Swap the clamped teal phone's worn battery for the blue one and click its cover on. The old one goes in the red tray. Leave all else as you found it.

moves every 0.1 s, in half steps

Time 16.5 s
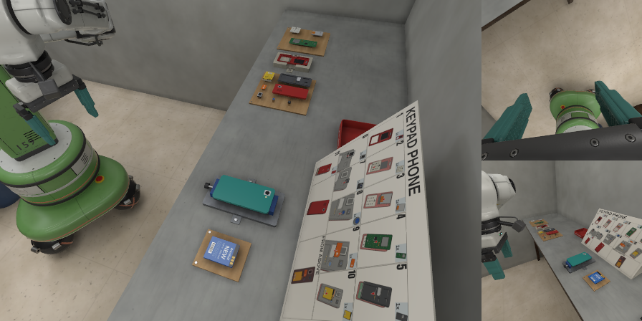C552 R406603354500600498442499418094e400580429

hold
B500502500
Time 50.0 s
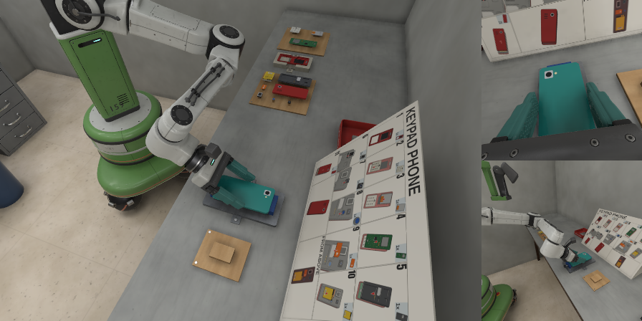C552 R501644338578557474468500405071e486600431

hold
R500494500499500498519
hold
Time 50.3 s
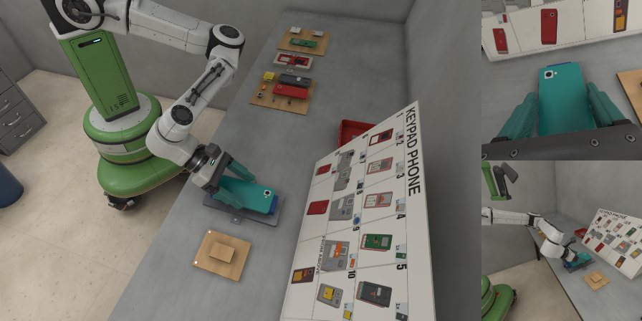C552 R501644338578557474468500405071e486600431

hold
hold
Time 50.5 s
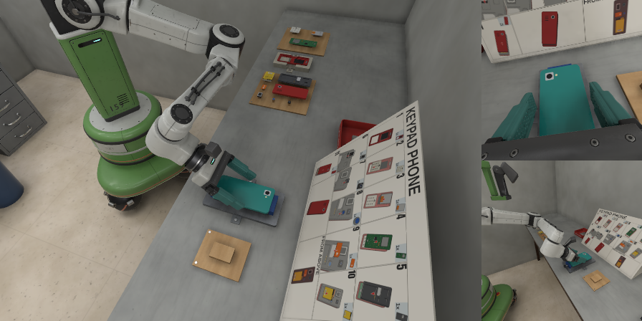C552 R502643338578557473468500405084e486599431

hold
hold
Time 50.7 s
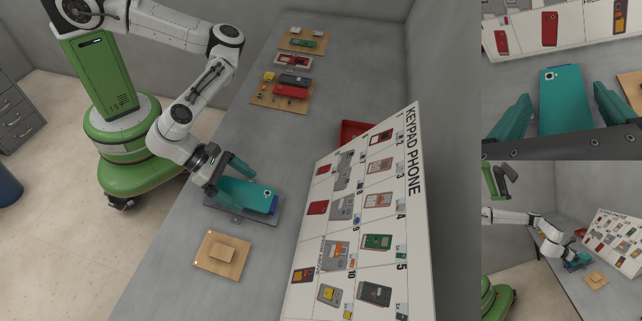C552 R502643338578557473468500405090e486599431

R498490501
R496472502
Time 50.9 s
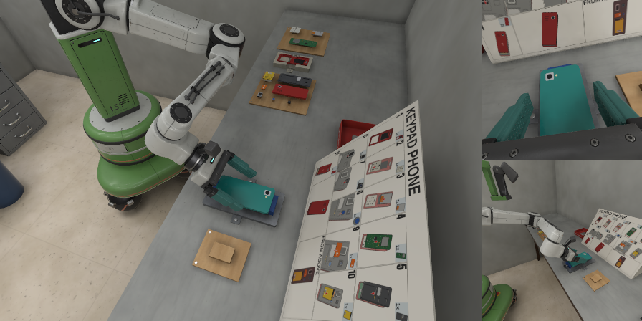C552 R501642338578557473468500405090e486599431

R485452505
R466438512
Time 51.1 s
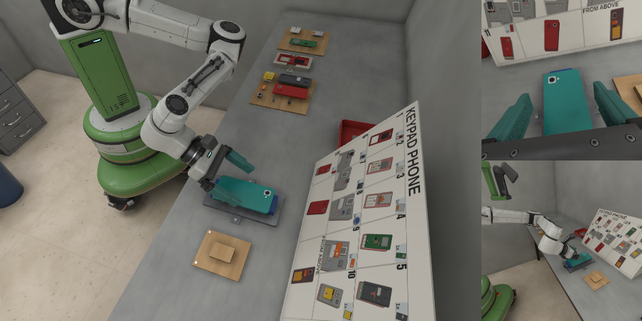C552 R499637339578557473468500405090e487597431

R449434517500500500503
R437438521
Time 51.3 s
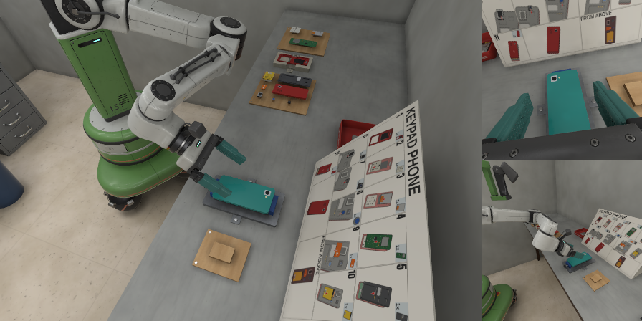C552 R493630341578557473468499405090e487594430

R440448519500500500504
R455462517
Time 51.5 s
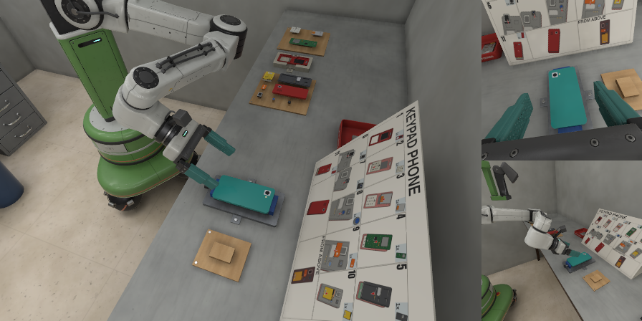C552 R487624343578557473468499405094e488592429

R472476511
hold
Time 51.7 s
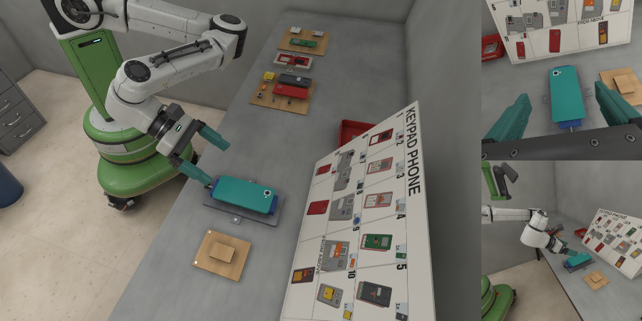C552 R485622344578557473468499405094e488591427

hold
R500500500
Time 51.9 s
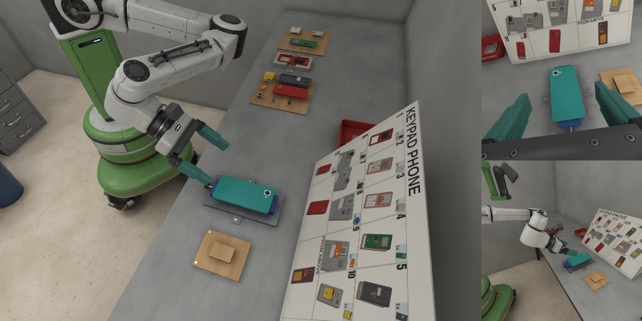C552 R485622344578557473468499405094e488591427

hold
hold
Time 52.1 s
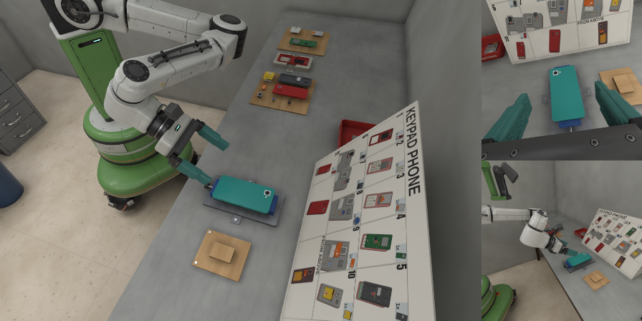C552 R485622344578557473468500405094e488591427

hold
hold
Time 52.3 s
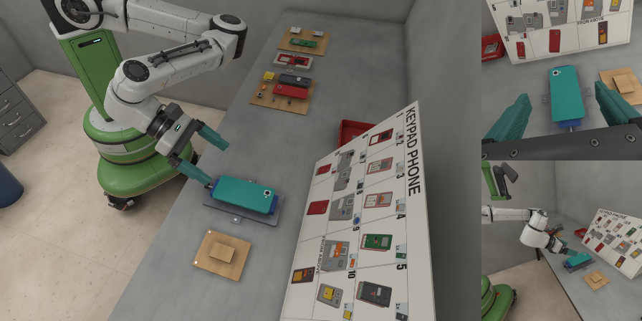C552 R485622344578557473468500405094e488591427

hold
hold
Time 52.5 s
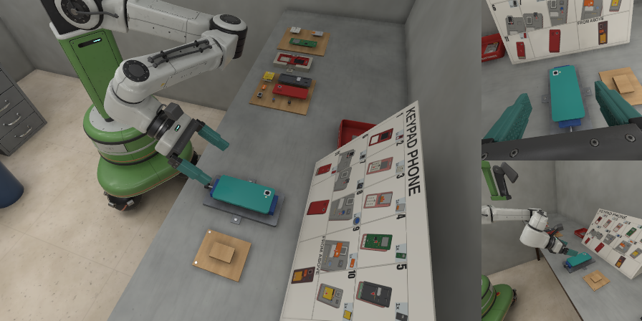C552 R485622344578557473468500405094e488591427

done
